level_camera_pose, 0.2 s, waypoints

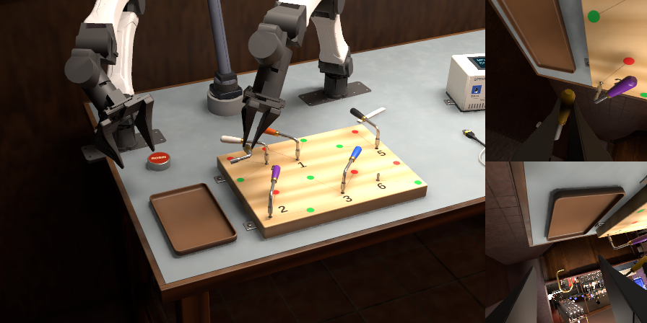R -230 760 1176, 58 60 -55, 74 -10 67, 75. L 4 727 1166, -28 75 -60, 95 31 -6, 14. Camera 877, -1 55 83, 100 1 0
R443690544558560445574490567075 L501682542472575440595531494014

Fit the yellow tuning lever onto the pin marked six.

L515680545482575436598511486004
